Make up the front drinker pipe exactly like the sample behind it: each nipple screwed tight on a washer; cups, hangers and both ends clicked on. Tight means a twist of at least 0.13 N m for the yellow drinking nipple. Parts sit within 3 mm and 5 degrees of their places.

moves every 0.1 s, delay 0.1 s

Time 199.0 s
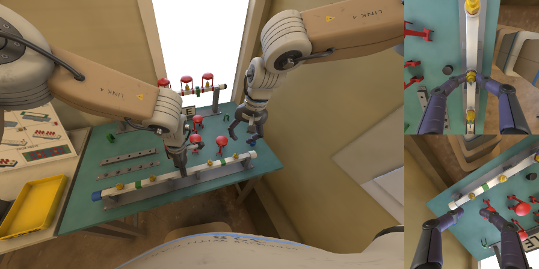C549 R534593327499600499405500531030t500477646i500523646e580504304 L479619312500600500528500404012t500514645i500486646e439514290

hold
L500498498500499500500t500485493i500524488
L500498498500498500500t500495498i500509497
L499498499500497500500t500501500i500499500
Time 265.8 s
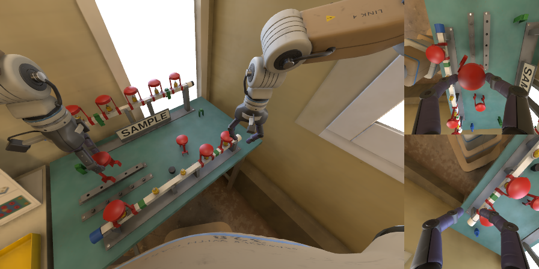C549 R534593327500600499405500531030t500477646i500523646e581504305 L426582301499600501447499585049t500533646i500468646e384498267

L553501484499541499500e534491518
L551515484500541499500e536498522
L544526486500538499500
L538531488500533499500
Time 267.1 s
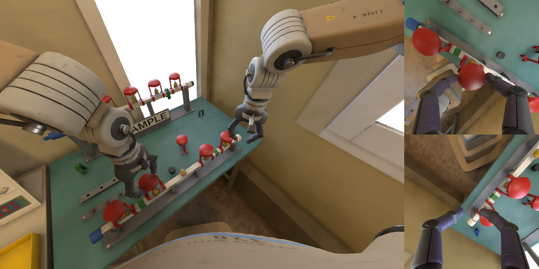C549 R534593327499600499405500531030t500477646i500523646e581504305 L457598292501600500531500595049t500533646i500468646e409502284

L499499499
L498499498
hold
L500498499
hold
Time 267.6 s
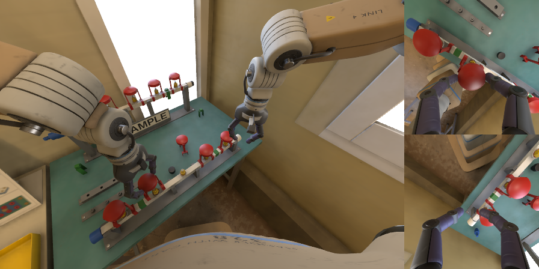C549 R534593327499600499405500531030t500477646i500523646e581504305 L456598291501600500531500595049t500533646i500468646e409502284

hold
hold
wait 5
L500507499500501501500
L500516499500502501500
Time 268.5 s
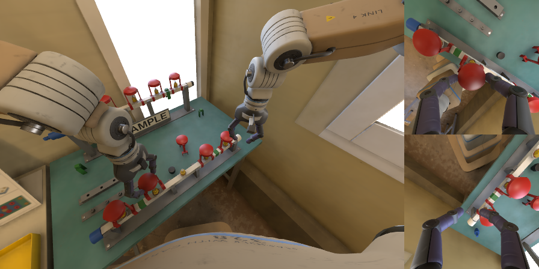C549 R534593327499600499405500531030t500477646i500523646e581504305 L456599292500600500531500595049t500533646i500468646e410502284

L500520499
L499519499
L499512498
L500506498
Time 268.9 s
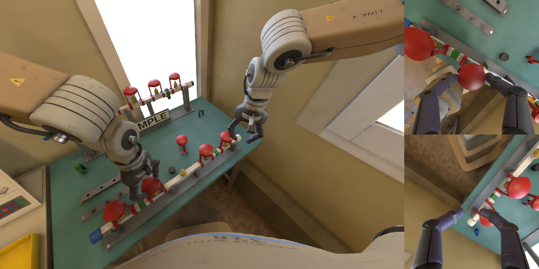C549 R534593327499600499405500531030t500477646i500523646e581504304 L456607292500600500533500595049t500533646i500468646e411508287

L500502498
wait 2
Lt500495499i500507499
Lt500499500i500501500
Lt500502500i500498500
L500498499t500503500i500497500
L500491499
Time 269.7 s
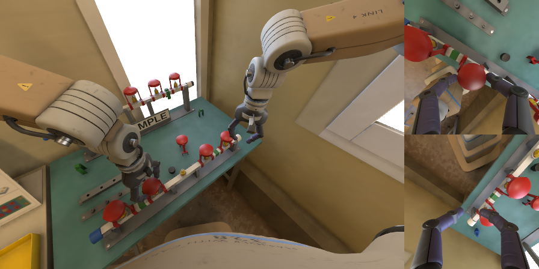C549 R534593327499600499405500531030t500477646i500523646e581504305 L456608292500600500533500595053t500535646i500466646e411508288

L500483501i500498500
L503482510503500499500e500487493
L507485519506500498500
L507492520506500498500t500501500i500499500
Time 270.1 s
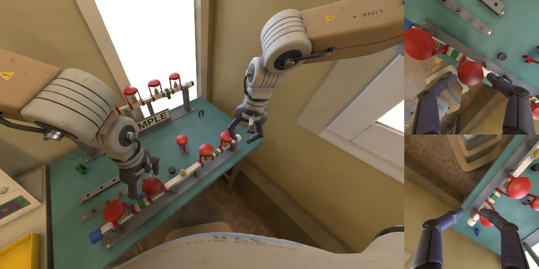C549 R534593327499600499405500531030t500477646i500523646e581504305 L457602295501600502532497595057t500537646i500464646e411503285

L505499515505500499500
L502504507
L501506501
L500508499
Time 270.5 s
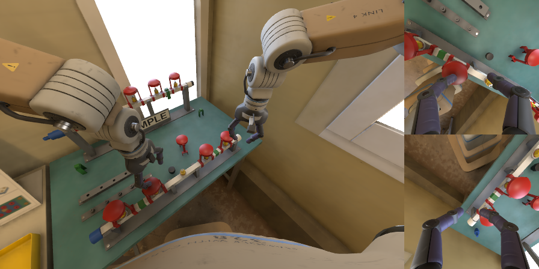C549 R534593327499600499405500531030t500477646i500523646e580504304 L459602300502600508532492594059t500538646i500463646e412504286

L500510499
L499511500i500498502
L499512500i500497504
hold
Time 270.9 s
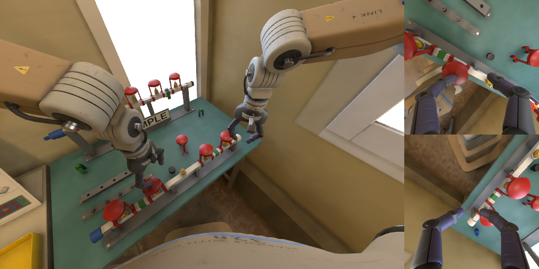C549 R534593327499600500405500531030t500477646i500523646e580504305 L459603301501600506533494594058t500538646i500463643e413505287

Li500497506
hold
Li500497506
L500510500t500506500i500489506
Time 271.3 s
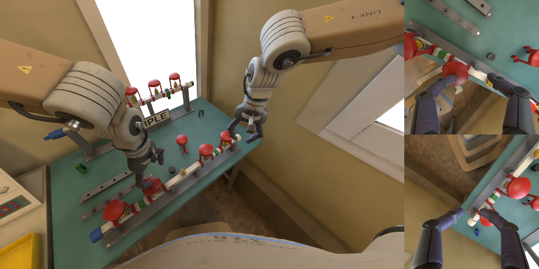C549 R534593327499600499405500531030t500477646i500523646e580504305 L459603301501600505532495594058t500538646i500464644e413505287

L499505499505500498500t500509500i500484506
L499499498506500498500i500482505
L499492499506499498500i500481503
L500488504504497497500i500480501
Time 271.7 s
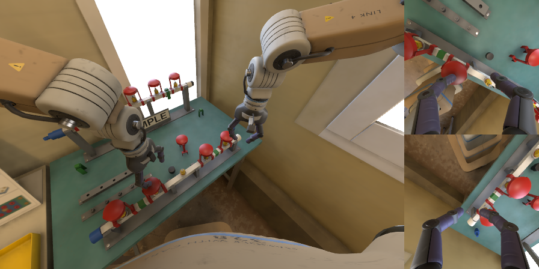C549 R534593327499600499405500531030t500477646i500523646e580504304 L459601301502600508532492594071t500546646i500459649e411503285

L505492520503492495500i500490499
L510501536501486493500i500504498
L512509545500483491500i500509498
L512511548500483490500i500508498e505521511
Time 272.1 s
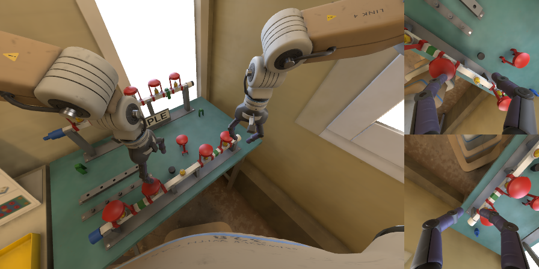C549 R534593327499600500405500531030t500477646i500523646e581504305 L462600309507599510521488597085t500547646i500445649e411505286

L512512548500482490500
L512512548499482491500
L512512547499483491500
L512512547499483490500
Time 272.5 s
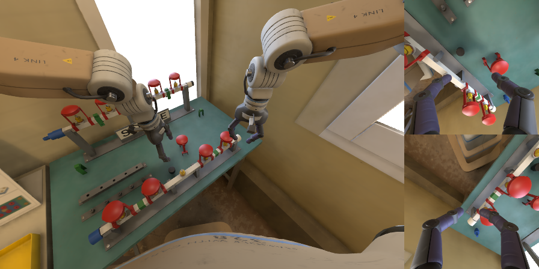C549 R534593327499600500405500531030t500477646i500523646e581504304 L467605329517598511495490599077t500547646i500453647e415514291

L511511544498484491500
L509510536498487493500
L507512524499491495500
L504514514500495496500
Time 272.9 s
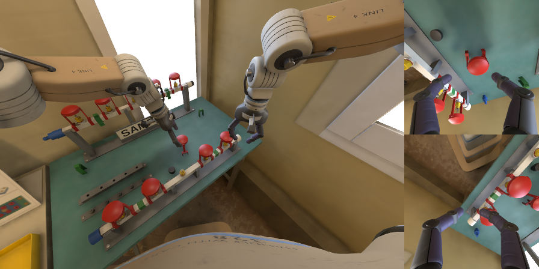C549 R534593327499600499405500531030t500477646i500523646e581504304 L473611348527596512471497596077t500547646i500453647e426527295

L502512505501497498500
L500509500
L500506498
hold
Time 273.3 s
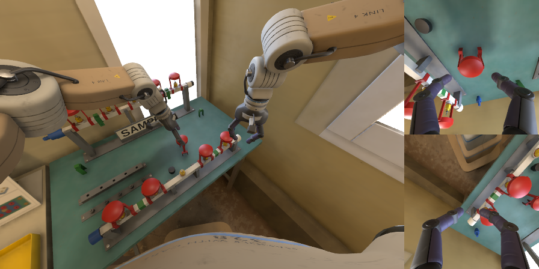C549 R534593327499600499405500531030t500477646i500523646e581504304 L474616351528595513467497594077t500547646i500453647e427531295

L499500499
hold
hold
hold
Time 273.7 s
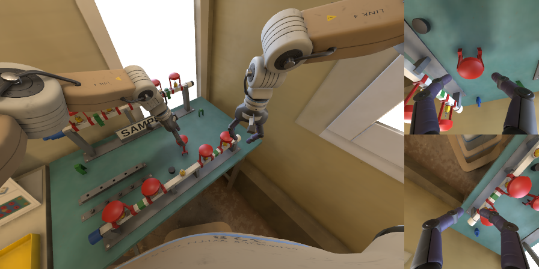C549 R534593327499600499405500531030t500477646i500523646e581504304 L474617351528595513467497594077t500547646i500453647e427531295

hold
hold
L499498497
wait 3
L499506497499501500500t500499500i500503500
L499513497498501499500
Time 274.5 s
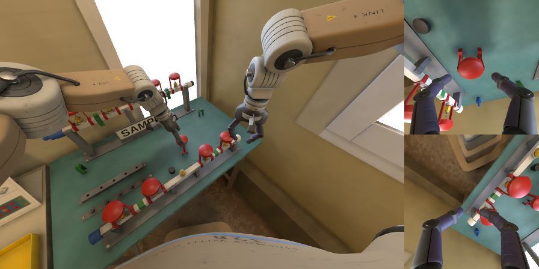C549 R534593327499600499405500531030t500477646i500523646e581504304 L474617351528595512467497595077t500547646i500453647e427532295

L500516498498501499500t500498500i500502500
L500514498i500505500
L500509498499501500500i500501500
L499504498
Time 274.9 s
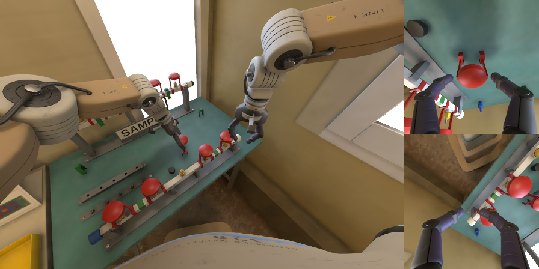C549 R534593327499600499405500531030t500477646i500523646e581504304 L474624351529595510469500595071t500545646i500457647e430537295

Li500498500
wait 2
Lt500495500i500505500
hold
Lt500495500i500505500
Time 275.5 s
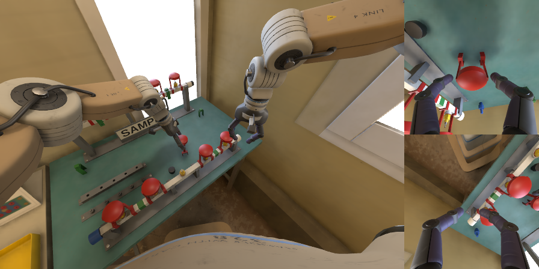C549 R534593327499600499405500531030t500477646i500523646e581504304 L474624351529595509469500595071t500544646i500456647e430537295

Lt500495500i500505500
Lt500495500i500505500
Lt500495500i500505500
Lt500499500i500503500
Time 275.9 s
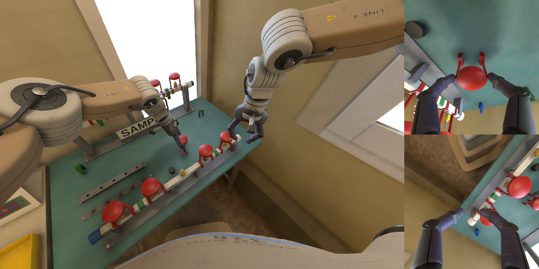C549 R534593327499600499405500531030t500477646i500523646e581504304 L474624351529595509469500595059t500538646i500462647e430537295

Lt500496500i500508499
Lt500492499i500513498
L499497497t500491499i500514498
L499489496500501500500t500489498i500514497
L500480494500503500500
L501471487500510501500
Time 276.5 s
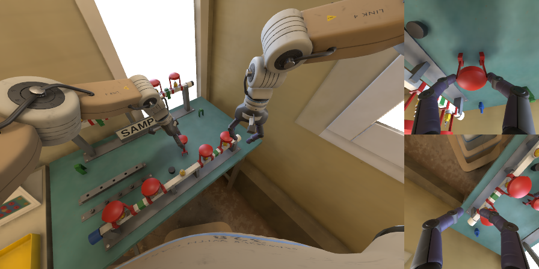C549 R534593327499600499405500531030t500477646i500523646e581504304 L474623351529595509469500595055t500537646i500464646e430536295

L502466478500518503500i500514498
L503460468500526503500
L505458462500531503500
L504456459499535502500
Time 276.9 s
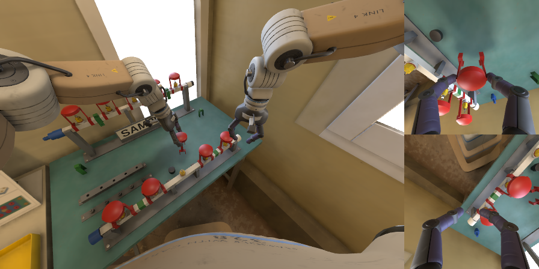C549 R534593327499600499405500531030t500477646i500523646e581504304 L475610343528596503492499600054t500536646i500465646e426524294

L505457458498536502500
L505459456498537500500e506461485
L505466455498538499500e506466485
L504491455497537498500
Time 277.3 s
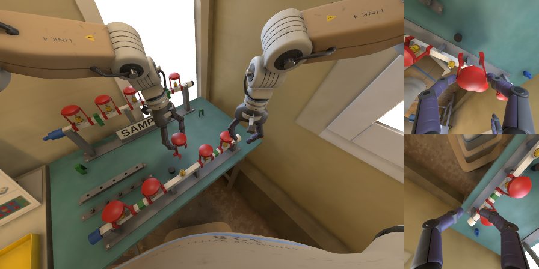C549 R534593327499600499405500531030t500477646i500523646e580504304 L477590324523597488547500588054t500536646i500465646e425504287

L505515458496535497500
L504527472497524497500
L502525485498512498500
L500517493499504499500
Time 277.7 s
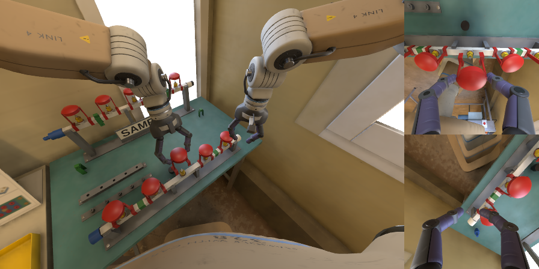C549 R534593327499600499405500531030t500477646i500523646e580504304 L479596310518595476579501562055t500536646i500465646e427506289

L499507497
L499502498
hold
hold
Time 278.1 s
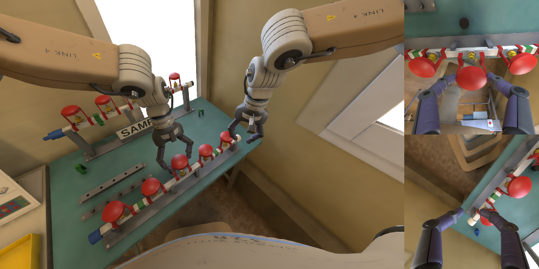C549 R534593327499600499405500531030t500477646i500523646e580504304 L479600309518595475580501560056t500536646i500464647e427508289

hold
hold
hold
L499499500
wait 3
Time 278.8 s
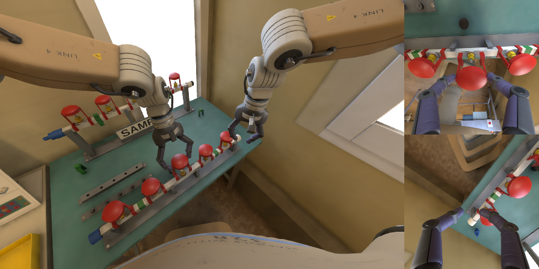C549 R534593327499600499405500531030t500477646i500523646e580504304 L479600309518595475580501560056t500537646i500463647e427508289

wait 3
L499506498500501500500
L499514498500501501500
L500519498
L500518498
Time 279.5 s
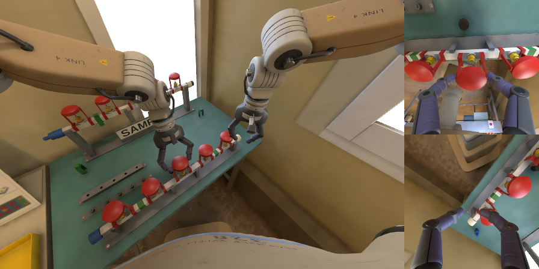C549 R534593327499600499405500531030t500477646i500523646e580504304 L478605309517595474580501560056t500537646i500463647e428511290

L499512498
L499505499
L499501499
hold
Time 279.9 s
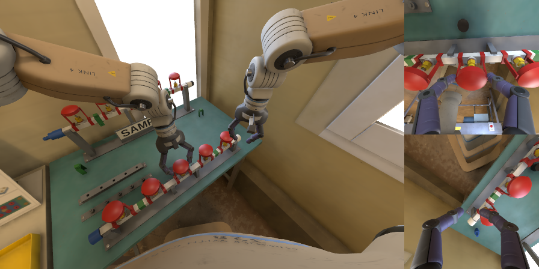C549 R534593327499600499405500531030t500477646i500523646e580504304 L479609309517595474580501560056t500537646i500463647e428513291

hold
L499499498501501500500t500495499i500508499
Lt500501500i500501500
Lt500502500i500498500
L500497499t500503500i500496500
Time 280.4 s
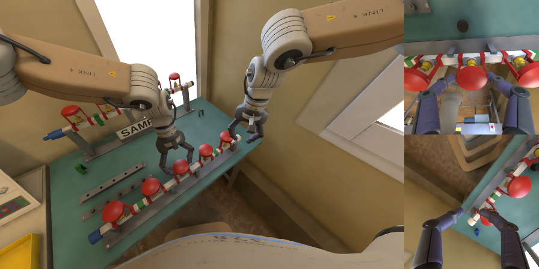C549 R534593327499600499405500531030t500477646i500523646e580504304 L478609309517595475581501559058t500538646i500463647e428513291

L500490499
L498481498499500500500
L489479491498500502500t500501500i500499500
L481482485497501504500
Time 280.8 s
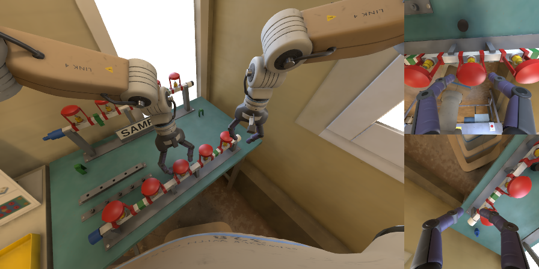C549 R534593327499600499405500531030t500477646i500523646e580504304 L478605309517595475581501559064t500540646i500460647e428511290

L479489484496502505500
L483497487497502504500
L490503491498501502500
L496506496
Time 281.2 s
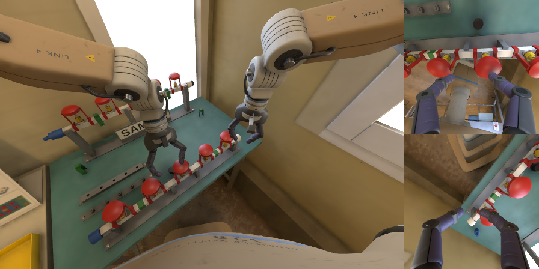C549 R534593327499600499405500531030t500477646i500523646e581504304 L471601304511595471582508557065t500541646i500459647e425506289

L499508498
L499511498
L498512498
L498513497t500502502
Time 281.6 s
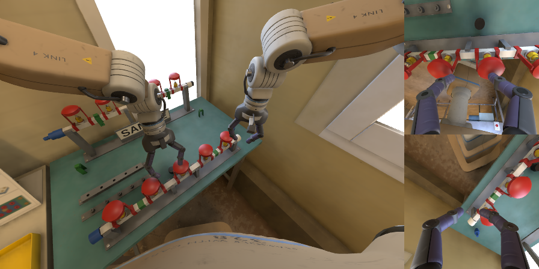C549 R534593327499600500405499531030t500477646i500523646e580504305 L470602304513595471582506557063t500539644i500459647e423507289

L497512497t500503503
L497512497t500504503
Lt500505503
Lt500506503
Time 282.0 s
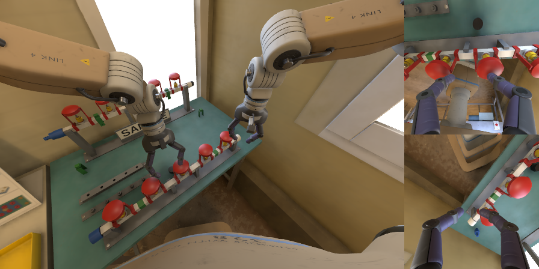C549 R534593327499600499405500531030t500477646i500523646e580504305 L471602305514595472582504557061t500538645i500459647e422507290

L497511496t500497502i500506500
L499505497495499507500t500489502i500512500
L500498498494498509500t500489501i500512500
L496490498495497509500t500495500i500504500
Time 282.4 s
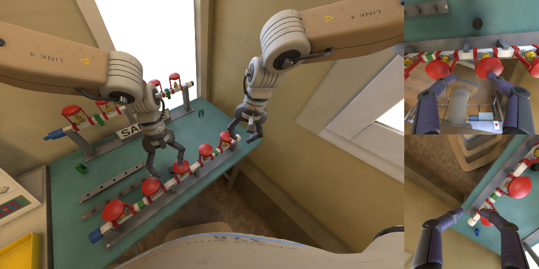C549 R534593327499600499405500531030t500477646i500523646e580504305 L471602305513595471582505557056t500537646i500464647e423507289

L488484498497496507500t500494498i500507498
L471486500500489506500t500492498i500513497
L454495502501482507500t500490498i500515497
L444502504502479508500t500500501i500500501
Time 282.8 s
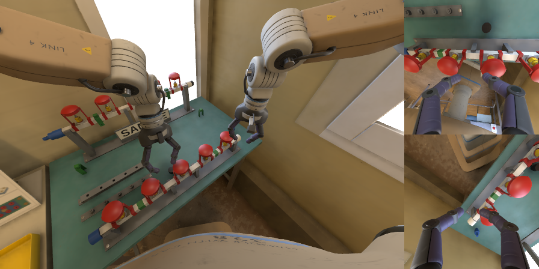C549 R534593327499600499405499531030t500477646i500523646e580504304 L465597304507595469576515563036t500527645i500475646e424504287

L442504505502478508500t500503501i500495502
L443504504502478508500e460509494
L443504504503477508500e459513493
L442506504503477507500e461515491
